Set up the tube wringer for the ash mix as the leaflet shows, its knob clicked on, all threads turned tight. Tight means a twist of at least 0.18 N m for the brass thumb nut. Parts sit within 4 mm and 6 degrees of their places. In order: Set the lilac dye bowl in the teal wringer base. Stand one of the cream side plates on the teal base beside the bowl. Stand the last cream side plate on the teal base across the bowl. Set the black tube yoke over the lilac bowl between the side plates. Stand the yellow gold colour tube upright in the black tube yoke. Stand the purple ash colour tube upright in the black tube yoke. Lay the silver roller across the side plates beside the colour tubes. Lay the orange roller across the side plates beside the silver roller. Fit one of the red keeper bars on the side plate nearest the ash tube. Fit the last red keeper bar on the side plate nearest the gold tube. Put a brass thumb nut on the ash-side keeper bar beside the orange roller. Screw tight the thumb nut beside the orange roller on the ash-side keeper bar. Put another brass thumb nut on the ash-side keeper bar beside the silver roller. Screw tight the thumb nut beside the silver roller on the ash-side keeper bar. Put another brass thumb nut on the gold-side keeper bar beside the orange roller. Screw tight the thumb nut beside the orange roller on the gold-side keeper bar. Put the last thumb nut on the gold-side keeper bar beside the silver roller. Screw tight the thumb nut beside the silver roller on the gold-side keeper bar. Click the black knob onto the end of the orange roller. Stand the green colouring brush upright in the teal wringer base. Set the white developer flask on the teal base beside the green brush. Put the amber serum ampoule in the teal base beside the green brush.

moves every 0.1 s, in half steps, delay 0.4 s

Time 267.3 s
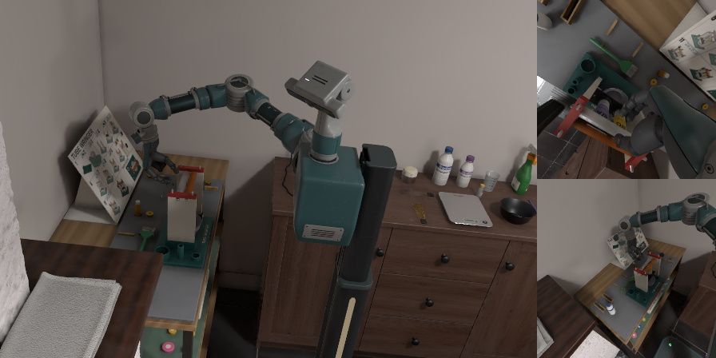C531 R444732626580559494441581503028t515525625i524569626m506568625r491540566l479539559e495669658

R465568529537558515500
R469564527539560516500
R475556526539560516500
R479548524538562517500e484524486
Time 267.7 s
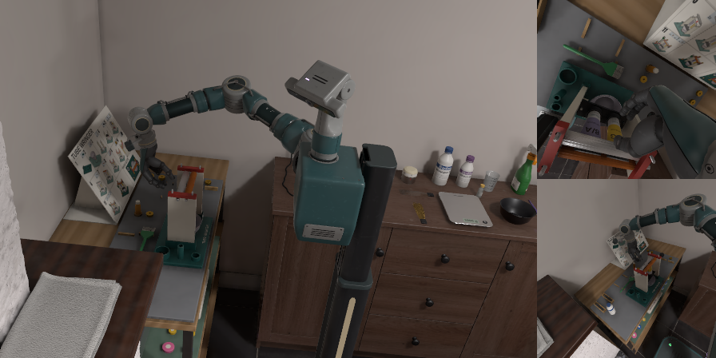C531 R439741629575564485441576526034t515522625i524571626m507572626r491540566l479539559e494670657

R479544524539562520500
R480544523538562521500
R480544523538560526500e489532488
R484544526537558528500
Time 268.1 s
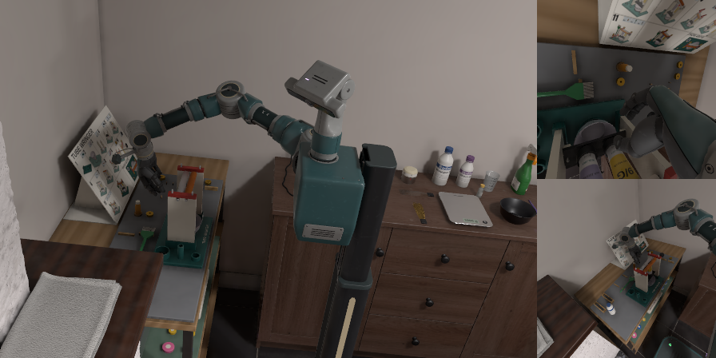C531 R432754634562575475452561564034t515522625i524572626m507572626r491540566l479539559e490674654

R488544526536554531500
R489542523536550531500
R494538519532544528500e490540485
R495530516526536525500
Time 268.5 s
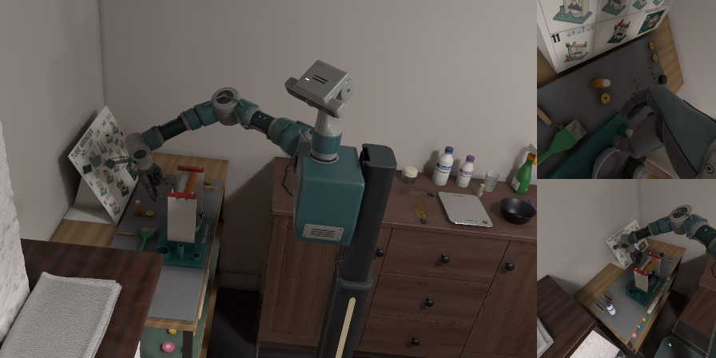C531 R426765641534591476485531594034t515522625i524572626m507572626r491540566l479539559e487679651

R497524513519528520500
R498516510514520515500
R500508504509510509500
hold
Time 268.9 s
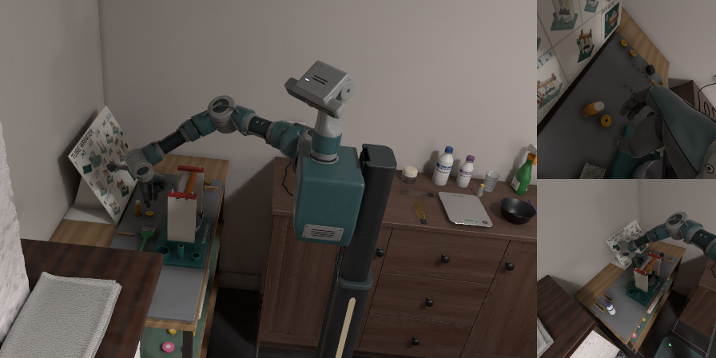C531 R423774646509599491515508599034t515522625i524572626m507572626r491540566l479539559e485685649

hold
hold
R501514497
R501530497
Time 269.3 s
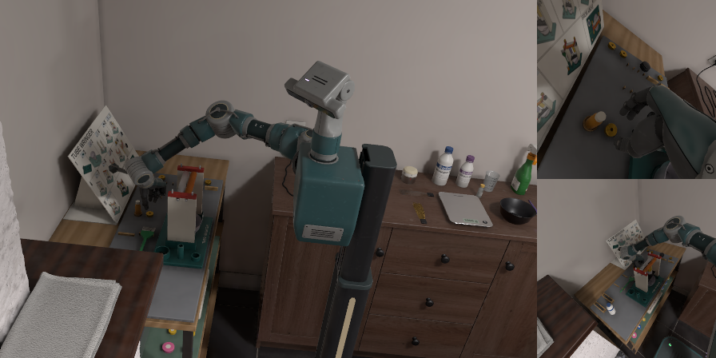C531 R422777649499600499527501596034t515522625i524572626m507572626r491540566l479539559e484688647

R503540496
R504540498
R504534498
R502526499
R501514497
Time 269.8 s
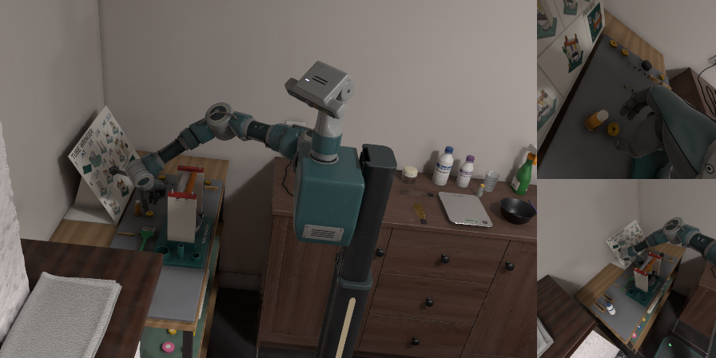C531 R421781649499600499526501596034t515522625i524572626m507572626r491540566l479539559e484691646

hold
hold
hold
hold
